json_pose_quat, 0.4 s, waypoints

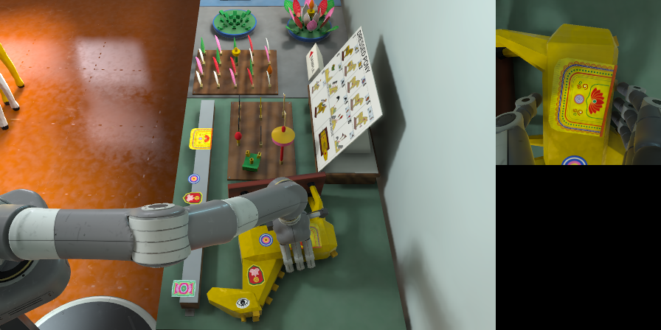R 733 -154 56, 20 4 -98, -35 -93 -11, 132, tips 0 -79 176, 30 77 178, 0 77 178, -30 77 178. Base. Camera 279 -698 1266, 31 55 -78, 87 -50 -1
{"arm": {"position": [0.733, -0.154, 0.056], "rotation": [0.039, -0.977, 0.185, -0.093], "gripper": 0.132, "thumb": [0.000, -0.079, 0.176], "index": [0.030, 0.077, 0.178], "middle": [0.000, 0.077, 0.178], "ring": [-0.030, 0.077, 0.178]}, "base": [0.000, 0.000, 0.000]}

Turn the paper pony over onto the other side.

{"arm": {"position": [0.735, -0.153, 0.044], "rotation": [0.039, -0.977, 0.185, -0.096], "gripper": 0.133}}
